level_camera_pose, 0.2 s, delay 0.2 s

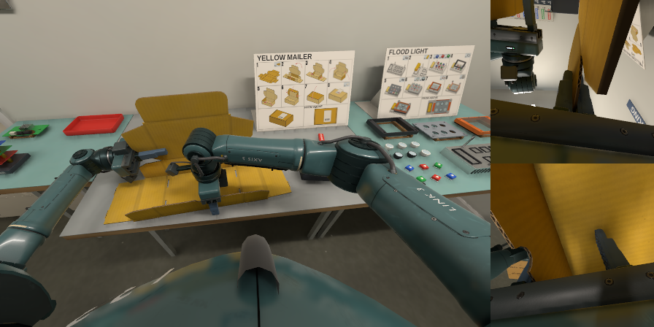R -91 447 288, 1 100 2, -18 -2 98, 63. L -241 342 390, 98 -8 16, -17 -15 97, 3. Base. Head 3 46. Camera 1261, 0 71 70, 100 0 0
R477612322501600502482498598063 L440586347598492516483485597003 B500500500 E500500

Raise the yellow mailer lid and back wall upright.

R480600321501600501483499599065 L439586348598491515484486598000
